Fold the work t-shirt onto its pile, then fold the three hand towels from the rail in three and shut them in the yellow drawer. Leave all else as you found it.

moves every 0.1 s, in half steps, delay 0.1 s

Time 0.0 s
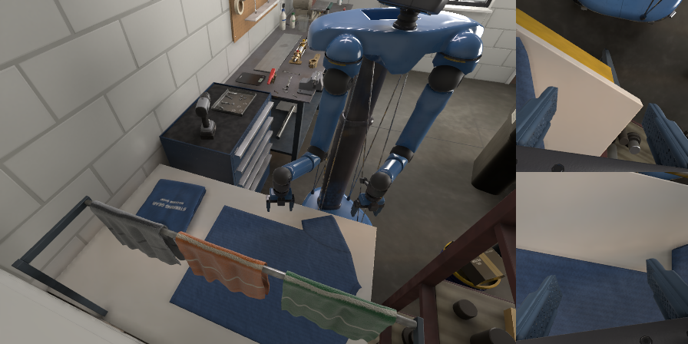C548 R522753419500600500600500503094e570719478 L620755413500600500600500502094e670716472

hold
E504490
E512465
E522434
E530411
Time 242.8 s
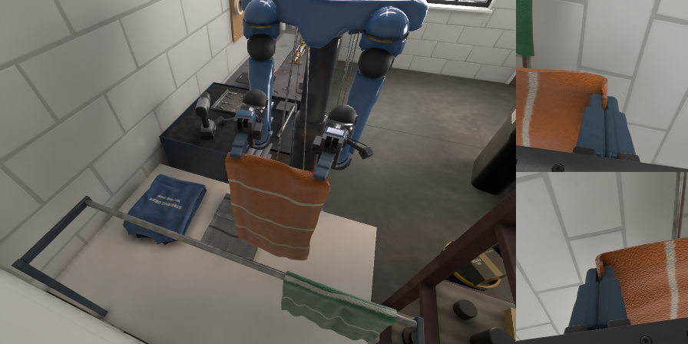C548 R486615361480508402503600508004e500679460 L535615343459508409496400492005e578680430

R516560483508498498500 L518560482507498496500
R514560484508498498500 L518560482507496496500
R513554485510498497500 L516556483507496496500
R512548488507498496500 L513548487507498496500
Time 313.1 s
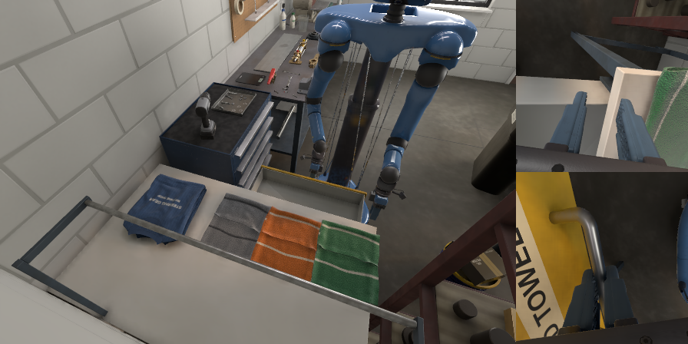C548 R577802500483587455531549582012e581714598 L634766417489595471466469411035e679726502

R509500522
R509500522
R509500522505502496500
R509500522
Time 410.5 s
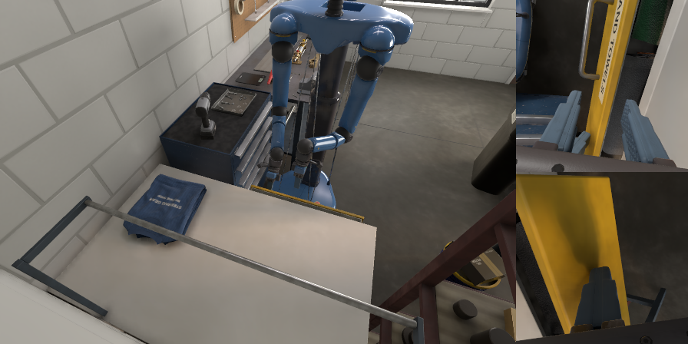C548 R510793473480582447529557577000e529727582 L549762464493598481466480408046e614726522

R488488460
R489488462496500501500
R489488462
R491488465
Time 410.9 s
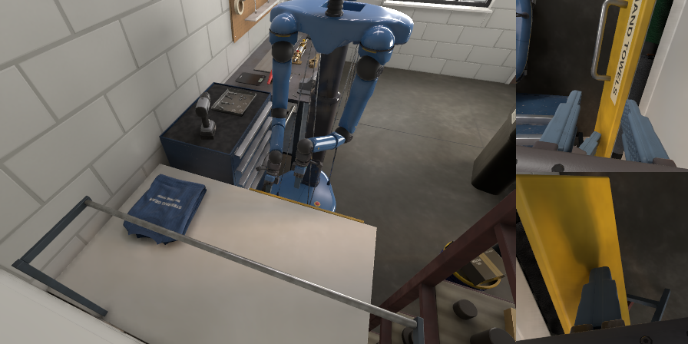C548 R508793467480582447529557577000e529727576 L549762464493598481466480408046e614726522

R492488469
R494488473
R495488477
hold
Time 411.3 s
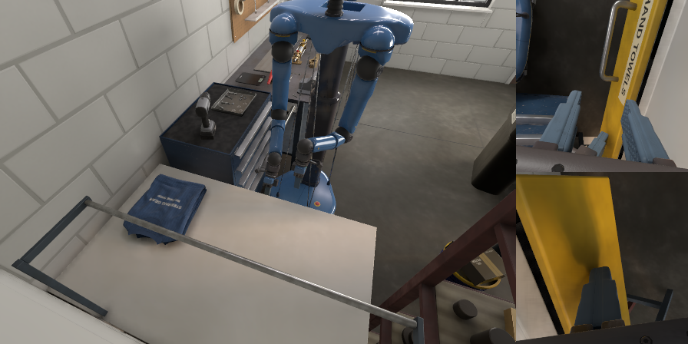C548 R507793463480582447529557577000e528726572 L549762464493598481466480408046e614726522

hold
R498488487
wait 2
R499488484
R497488481
R496488479
R496488479
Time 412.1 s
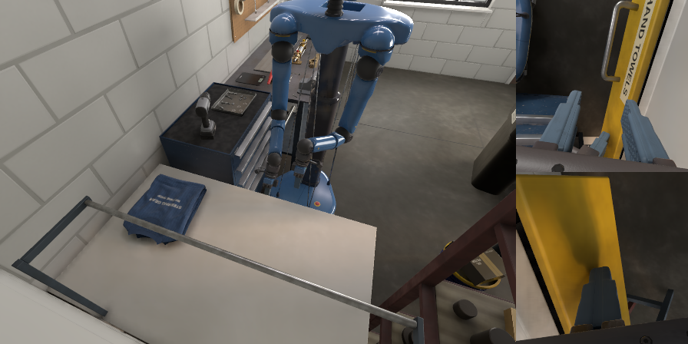C548 R507793463480582447529557577000e528726571 L549762464493598481466480408046e614726522

R497488481
R497486481
R497486481
R496486479
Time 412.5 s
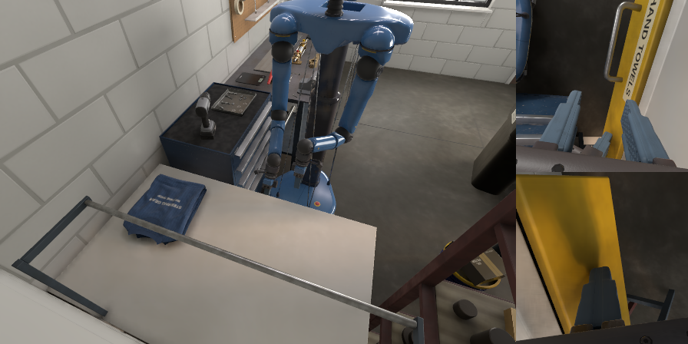C548 R506793461480583447529556577000e528726569 L549762464493598481466480408046e614726522

R496486479
R496486479
R497486481
R497486481
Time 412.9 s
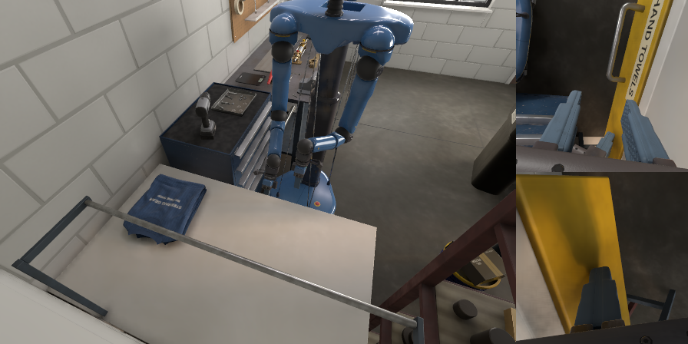C548 R505793460480583447529556577000e528726567 L549762464493598481466480408046e614726522

R496486479
R496486479
R496486479
R496486476
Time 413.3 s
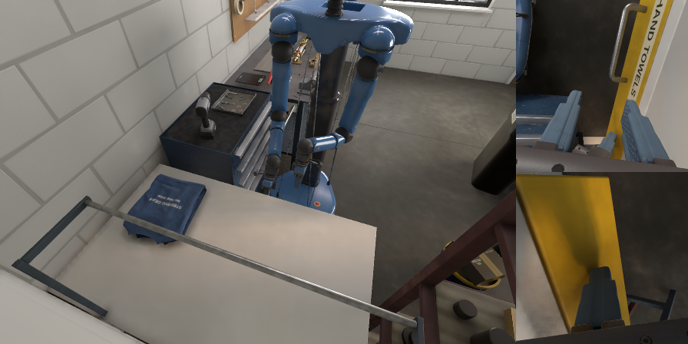C548 R505793459480583447529556577000e527726566 L549762464493598481466480408046e614726522

R494486473
R493486471492498503500
R499502498500500500500
hold
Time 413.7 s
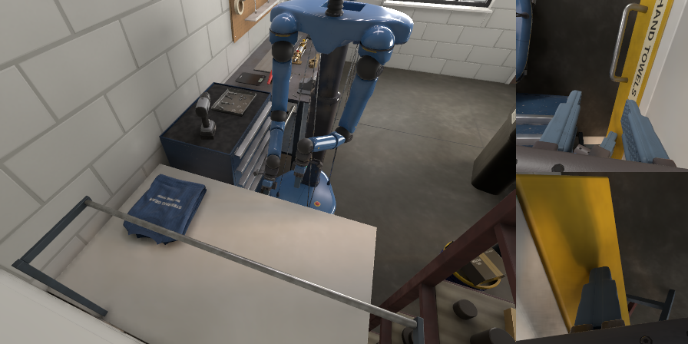C548 R505793459480583448529556578000e527726566 L549762465493598481466480408046e614726522

hold
hold
R499500496
hold
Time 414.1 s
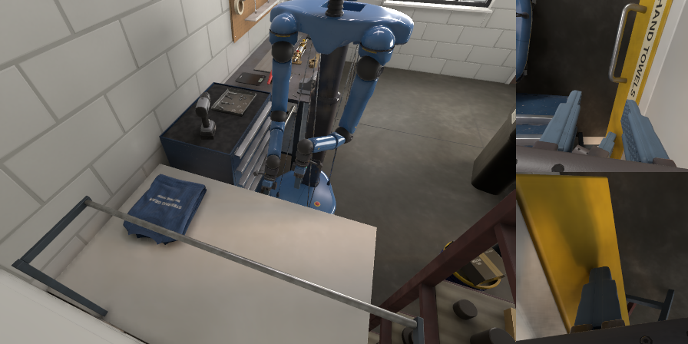C548 R505793459480583448530555578000e527726566 L549762464493598481466480408046e614726522

R500498500 L503498498500500500503
R504494509 L512496497
R508488523500500500510 L522492497498502501505
R511480536502500499507 L531488496496502501500
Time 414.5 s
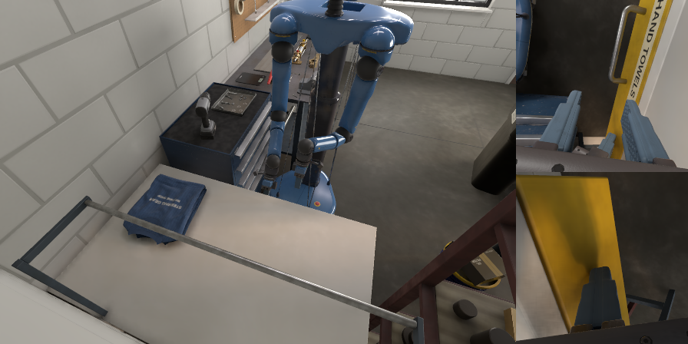C548 R505793459480583448529556578000e528726567 L550762464493598481466480408046e615726523

R512474544502500499511 L538484496494502502504
R512470547502500499500 L543482496495502503500
R510466548504500499519 L544484495497502502503
R506462546508500497500 L543484493496502501500
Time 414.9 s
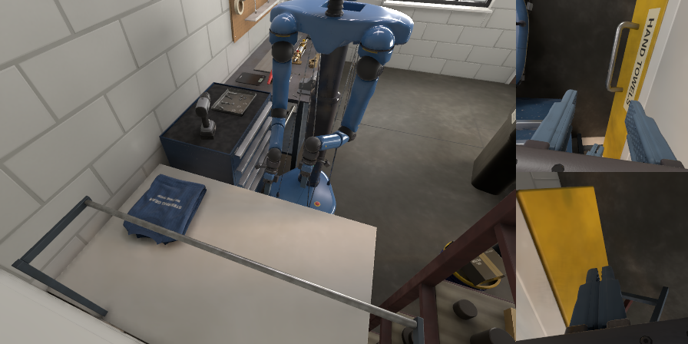C548 R508787469481584449530554578004e529727577 L558759463491597478464476410055e620727526

R505460544509500496521 L541484492494500502504
R504458543509500496500 L539486494494500502500
R501456542509500496511 L540486495496502501503
R500454540509500496500 L540484495496502501500
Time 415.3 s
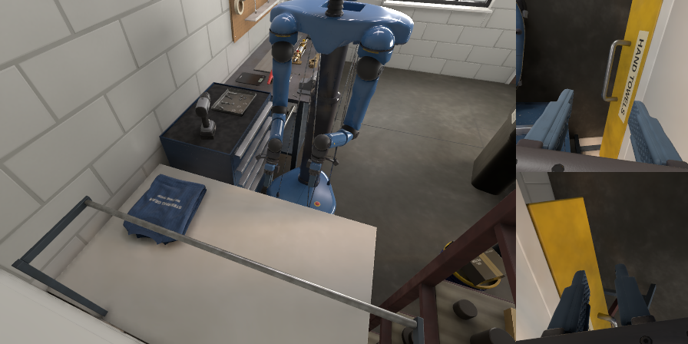C548 R509778479483587454531549582030e530727585 L568755461489596474464472411062e625727531

R500454540509500496510 L540486495496502501504
R501452538508500497500 L539486494496502501500
R500452536506500498509 L539484494497502502503
R498450533506500498500 L540484495497502502500
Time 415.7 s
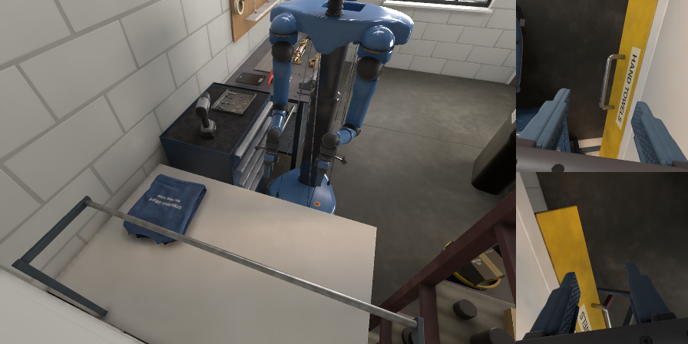C548 R509768488485590460532543585051e531726589 L576752460488595472463469413069e629727535

R498448533506500498509 L542486494496502501504
R498448530 L542486494494502502500
R497450528502500499507 L539484494
R498454526502500499500 L537486495496500501500
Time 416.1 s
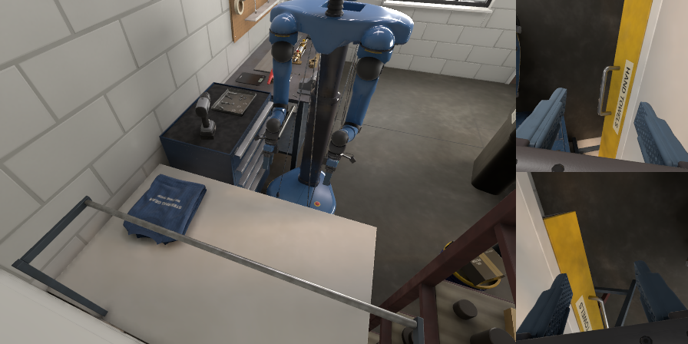C548 R509757495486592463532539586070e531726592 L585749459486594469462466414076e631726540

R497460521503500501503 L531488496496502501504
R495468515 L525490498
R497476509 L518494498498500501500
hold
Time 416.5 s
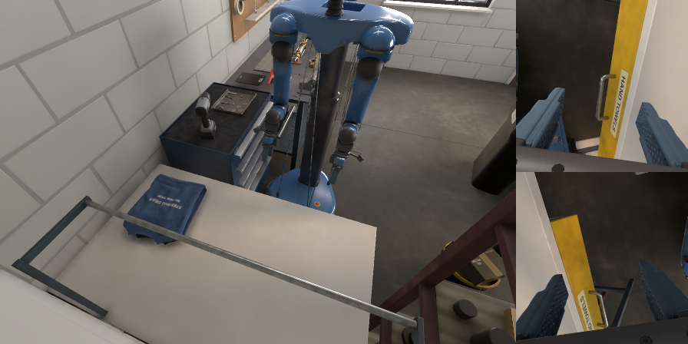C548 R508748500486592464532538587080e532726592 L593746458485593467461463416080e631726544

L502498499
R500500500
hold
hold
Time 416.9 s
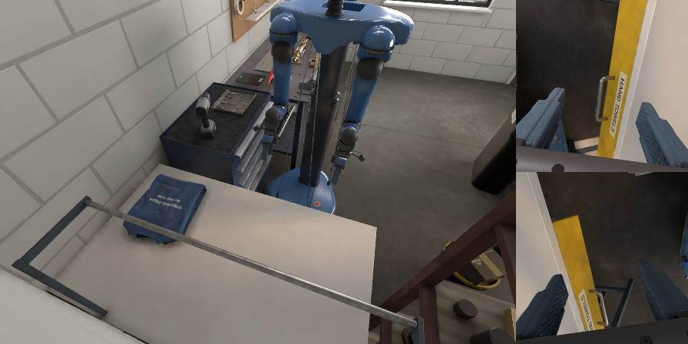C548 R508746500486592464532538587080e532726592 L594746458484593466461463416080e631726544

hold
hold
hold
hold
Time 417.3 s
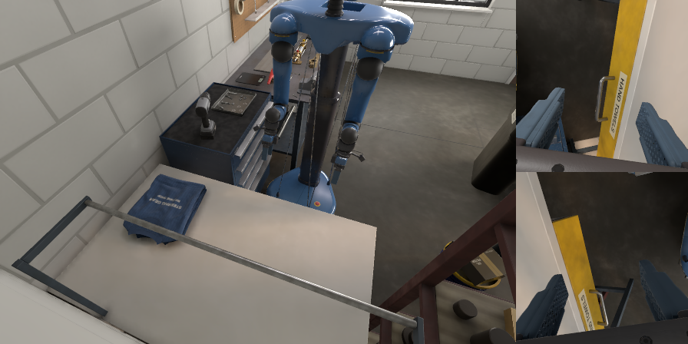C548 R508746500486592464532538587080e532726592 L594746458484593466461463416080e631726544

hold
hold
hold
hold
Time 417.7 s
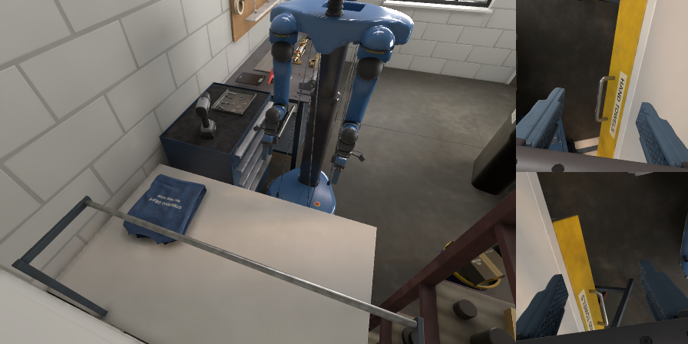C548 R508746500486592464532538587080e532726592 L594746458484593466461463416080e631726544

done
